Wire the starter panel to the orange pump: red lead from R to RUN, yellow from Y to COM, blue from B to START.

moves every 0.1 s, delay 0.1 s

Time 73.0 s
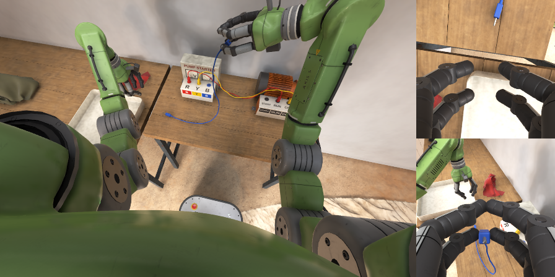C565 R510571358422545544549501587000t519495646i518508646m482511646r482485646e554603281 L418648382518598503489506401026t518521646i518479647m482479647r482521647e432610309

R536542490 L500499495499504505500
R546552488501500502500 L501499494499504506500e507499504
R546551488501500503500 L502499494499504507500e507498503
R545552488501500502500t500503499i500496499 L501500495499503506500e507499503
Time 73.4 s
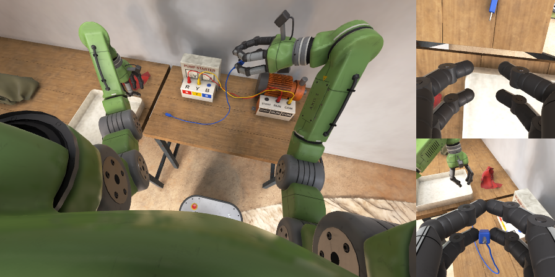C565 R524587354421543544549500587000t519495646i518508646m482511646r482485646e558612273 L417648381511599502484504401026t518521646i518479647m482479647r482521647e433610309

R543552489501501501500 L500500495499503505500e506499503
R543551489500503500500 L500500496500503505500e505499502
R543550488499504499500 L500500496500502504500
R544550488499505499500t500502499i500496498 L501500496500502503500
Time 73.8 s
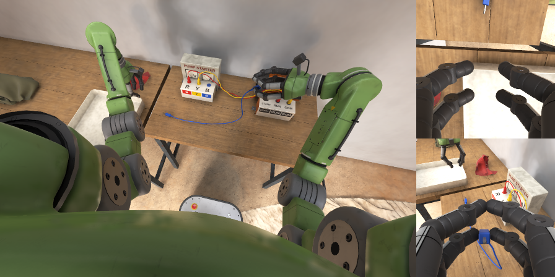C565 R542608350422541547552500585000t519495646i518508647m482511646r482485646e562622261 L417649380504600501479501402026t518521646i518479647m482479647r482521647e435610308

R544550488499505499500 L500499497499502503500
R544551489499506498500 L500500497e503497505
R544550489499506498500 L500500498500500501500e502496504
R543550489499505498500 L500500498500500501500e502496503
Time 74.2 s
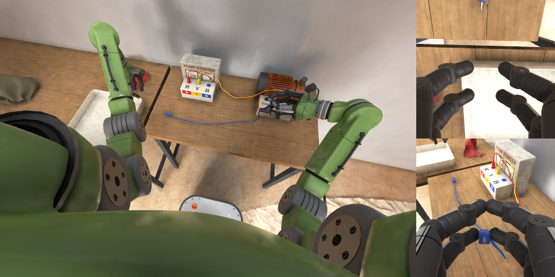C565 R561630346426543553558500581000t519495647i518508646m482511646r482485646e563628254 L417649379500600500477500403026t518521646i518479647m482479647r482521647e436610308

R543550488499505498500 Le501496504
R544550488499506498500 L501499498
R544549489499506499500
R543549489499506499500
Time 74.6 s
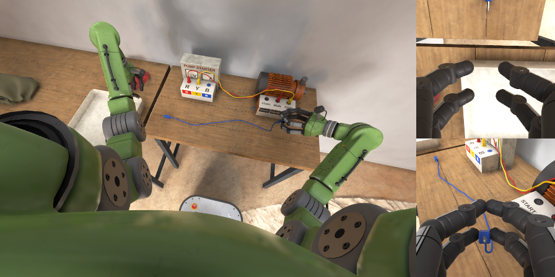C565 R579650342431544557564500577000t519495647i518508646m482511646r482485646e566631251 L417648379500600500477500403026t518521646i518479647m482479647r482521647e437609307

R542549489498506498500
R540545490498506497500
R536539491498505497500
R528530493498505497500
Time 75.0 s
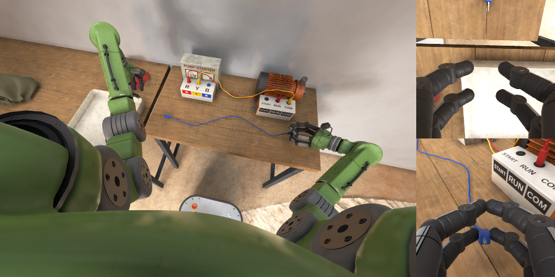C565 R596670337436546562570501572000t519495647i518508646m482511646r482485646e573632252 L417648379500600500477500403026t518521646i518479647m482479647r482521647e437609307

R522522494498504497500
R519518495498504497500
R519517495498504497500
R518517495497503497500
